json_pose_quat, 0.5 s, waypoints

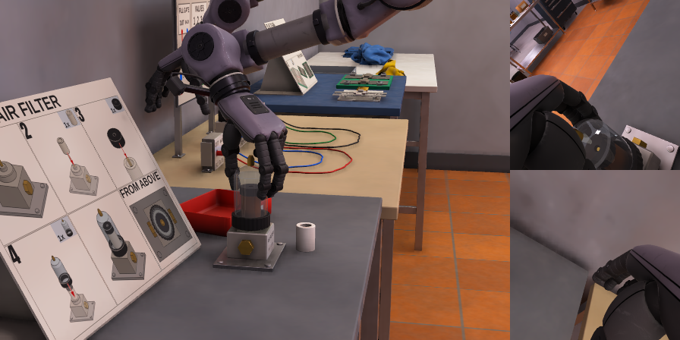R 621 46 173, 0 0 -100, 100 0 0, 96, tips 15 -12 123, 26 105 124, 5 106 125, -16 106 122, -40 102 103. L 353 359 113, 0 0 -100, 91 -42 0, 49, tips 14 -14 124, 23 -78 125, 5 -78 125, -12 -43 56, -28 -40 51. Base. Camera -59 1463 410, 33 -91 -23, -94 -34 0
{"right": {"position": [0.621, 0.046, 0.173], "rotation": [0.000, -0.707, -0.707, 0.000], "gripper": 0.096, "thumb": [0.015, -0.012, 0.123], "index": [0.026, 0.105, 0.124], "middle": [0.005, 0.106, 0.125], "ring": [-0.016, 0.106, 0.122], "little": [-0.040, 0.102, 0.103]}, "left": {"position": [0.353, 0.359, 0.113], "rotation": [0.000, -0.843, -0.539, -0.002], "gripper": 0.049, "thumb": [0.014, -0.014, 0.124], "index": [0.023, -0.078, 0.125], "middle": [0.005, -0.078, 0.125], "ring": [-0.012, -0.043, 0.056], "little": [-0.028, -0.040, 0.051]}, "base": [0.000, 0.000, 0.000]}

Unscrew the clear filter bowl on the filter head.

{"right": {"position": [0.621, 0.045, 0.173]}, "left": {"position": [0.354, 0.358, 0.113], "rotation": [0.000, -0.865, -0.502, -0.001], "gripper": 0.060, "thumb": [0.015, -0.010, 0.124], "index": [0.024, -0.084, 0.125], "middle": [0.005, -0.085, 0.125], "ring": [-0.012, -0.040, 0.064], "little": [-0.027, -0.038, 0.058]}}
